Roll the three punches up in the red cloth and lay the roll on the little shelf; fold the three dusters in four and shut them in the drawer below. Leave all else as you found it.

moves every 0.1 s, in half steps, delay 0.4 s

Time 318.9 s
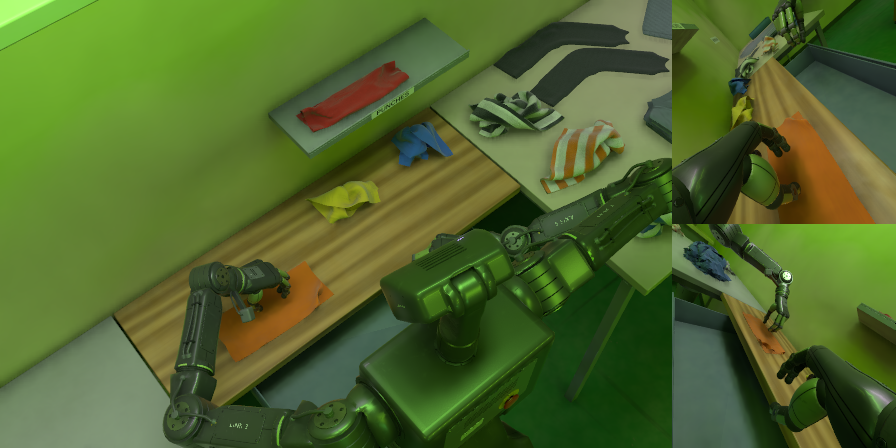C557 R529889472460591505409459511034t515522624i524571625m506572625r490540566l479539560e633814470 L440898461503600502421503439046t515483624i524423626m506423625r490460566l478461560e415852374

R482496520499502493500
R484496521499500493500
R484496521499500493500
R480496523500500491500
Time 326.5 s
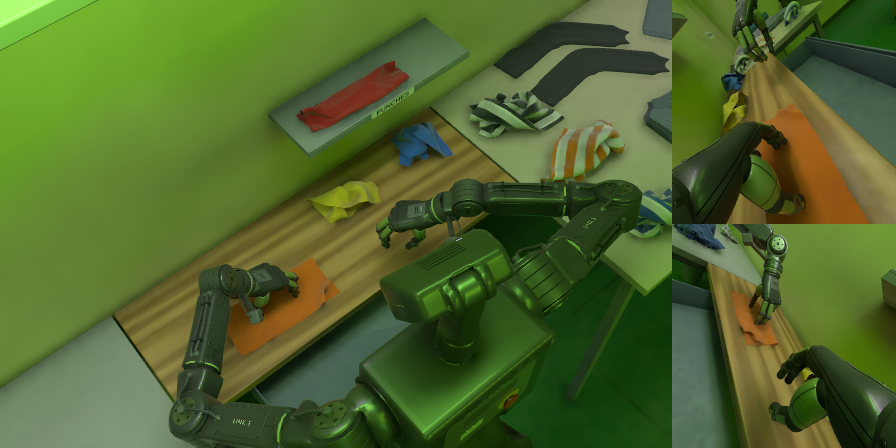C557 R513887491480598503403480512034t515522624i524571625m506572625r490540566l479539560e621840478 L443907463501600501421501439075t515498624i524408625m507408625r490460566l478461560e417855377

Lt499500501
Lt499487500i500511500m500511500
Li500512500m500512500
Li500512500m500512500
Lt500495500i500505500m500505500
Lt501496500i500504500m500504500
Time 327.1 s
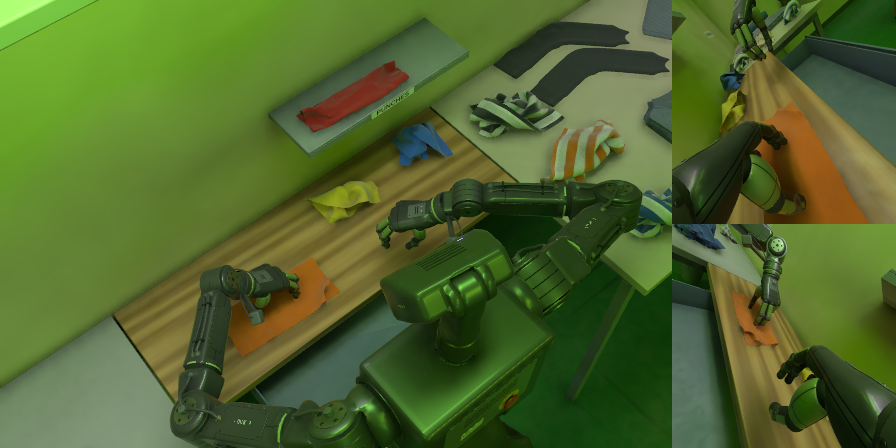C557 R513887491480598503403480512034t515522624i524571625m506572625r490540566l479539560e621841478 L443907463501600501421501439072t515498624i524411625m507410625r490460566l478461560e418855377

Lt501496500
Lt500495500
Lt500495500
Lt501494500i500503500m500502500
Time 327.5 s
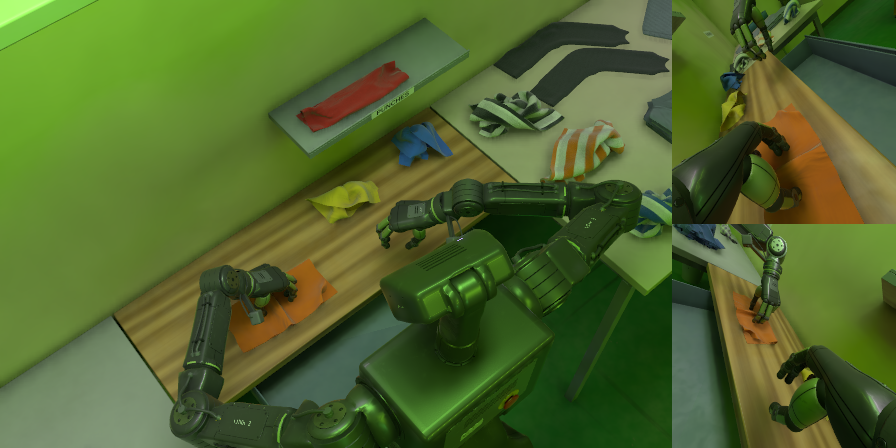C557 R513887491480598503403480512034t515522624i524571625m506572625r490540566l479539560e621841478 L443907463501600501421501439050t515488624i524423625m507423625r490460566l478461560e417855377

Lt501488499i499506499m499506499r500500497l501499498
Lt501483498i499509499m499508498l501499497
Lt501487499m500506499r500500497
Lt500495500i500504500r500500497l501500497
Li500502500m500502501r500500497
Lt500502501r500500497l500500498
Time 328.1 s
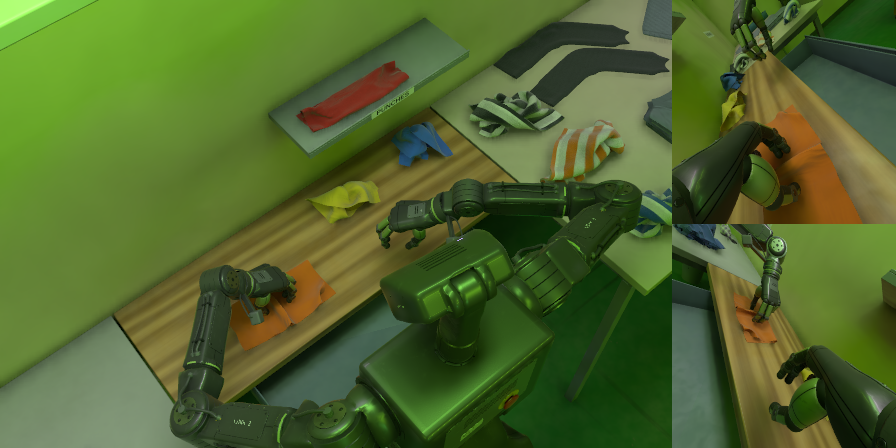C557 R513887491480598503403480512034t515522624i524571625m506572625r490540566l479539560e621841478 L443907463501600501421501439034t515478623i523429625m506429624r490460564l479461558e418855377

Lt500502501r500499498l500499498
Lt500503501i501501501l500499499
Lr500499501l500500501
Lm500501501r500500502l500501502
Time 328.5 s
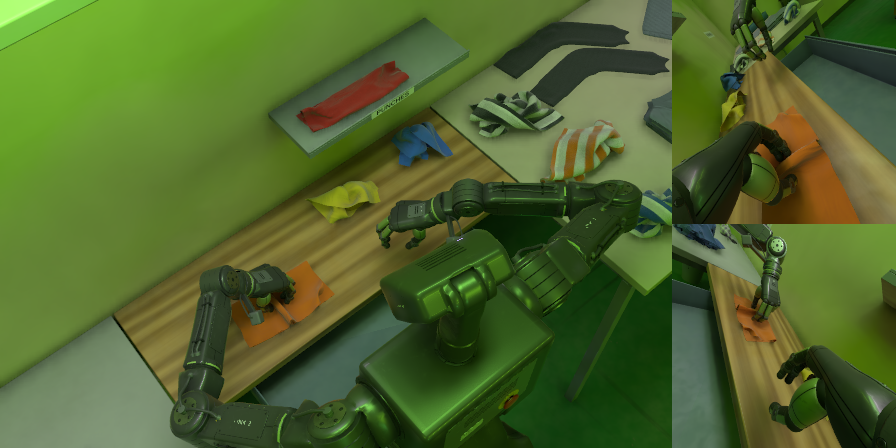C557 R513887491480598503403480512034t515522624i524571625m506572625r490540566l479539560e621841478 L443907463501600501421502439025t515473623i523433625m506432624r490460560l479460555e418855377

Li500501500r500500503l500501503
Li500501500
Li500502500m500501500r500500502
Ll500500501
Lm500501500r500500502
hold
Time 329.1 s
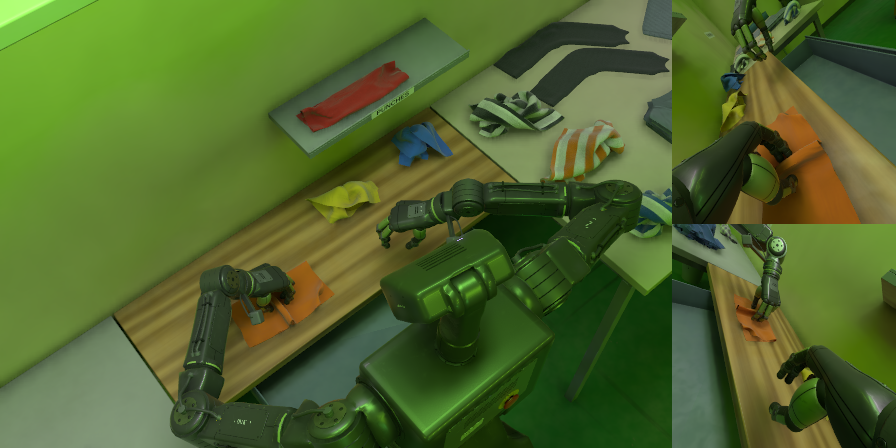C557 R513887491480598503403480512034t515522624i524571625m506572625r490540566l479539560e621841478 L443907464501600501421502439025t515474624i524434626m506434625r490459563l479461557e418855377

Lt500497500i500503499m500503499l501500501
Lt500491498i499506498m500506498r499500499l501500499
Lt501484496i499509498m500509497r499500497l501500498
Lt501483495i499508498m500508497
Li499507498m500506498r500500497l500500498
Lt501492498i499505499m500504499r500500497l500500498
Li499505499m500504499l500499498
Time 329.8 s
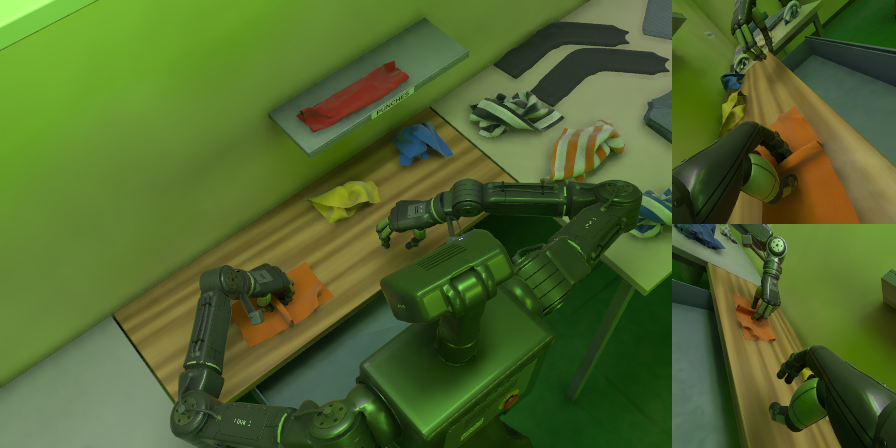C557 R513887491480598503403480512034t515522624i524571625m506572625r490540566l479539560e621841478 L443907463501600501421501439015t515469623i523439624m506439624r490459564l479461557e418855377

Lt501492497i499506498m500505499r500499497l501499498
Lt501491497i499507498m500506499l501499498
Lt501490497r500499497l500499498
Li499508498m499506498
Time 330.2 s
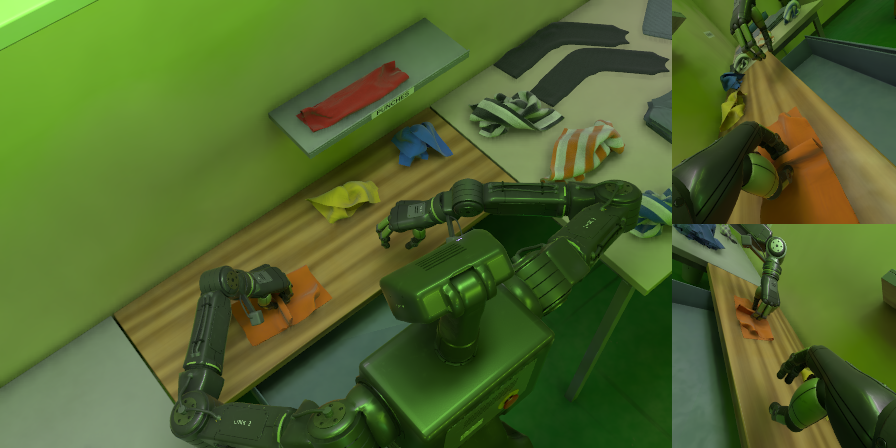C557 R513887491480598503403480512034t515522624i524571625m506572625r490540566l479539560e621841478 L443907463501600501421502439001t516460621i523444624m506444622r490459560l479461555e418855377

Lt501488496m499506498r500499498l500499499
Li499508498r500499499
Li499509497m500506497
Lt502487495m500507497
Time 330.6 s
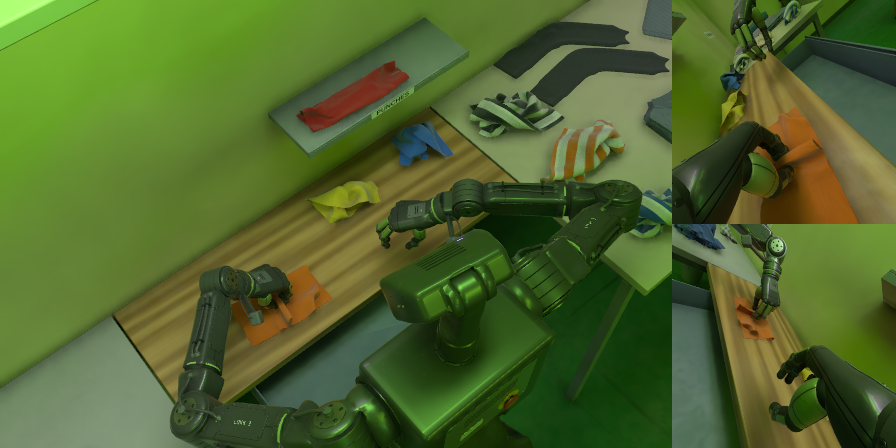C557 R513887491480598503403480512034t515522624i524571625m506572625r490540566l479539560e621841478 L443907463501600501421502439000t516460622i522444624m507445623r490458557l479459552e418855377

hold
hold
Li499509497
hold
L499500497t500496499i500500499m499498500r500500501l501501501
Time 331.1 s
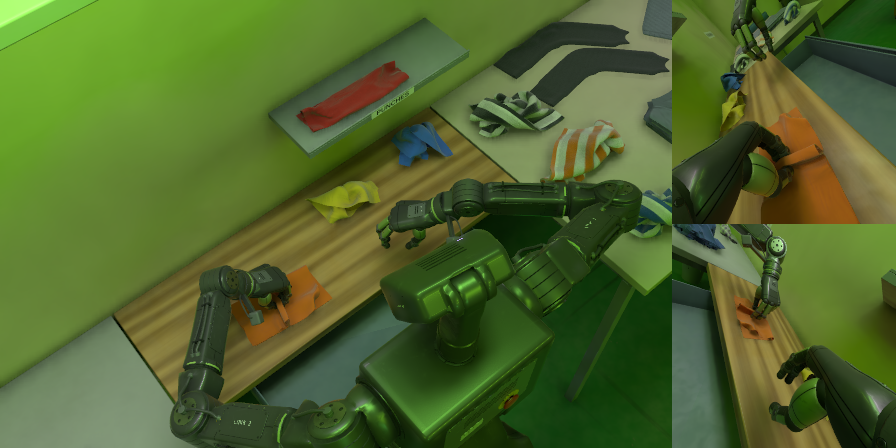C557 R513887491480598503403480512034t515522624i524571625m506572625r490540566l479539560e621841478 L443907463501600501421502439000t516460622i524446625m507446624r490458556l478458551e418855377

L499498497t499517503i500482502m500481502r500502506l501501504
L501494498t499533502i501470501m500469501r500502505l500501505
L501492498t500534502i500473501m500474501r500501507l500501504
L503492499t500526499i499474498m500481500
L503490499t500510499i499489499r500500504l500500502
L504490500t500502500i500497500l500500502
L503492502t500498500
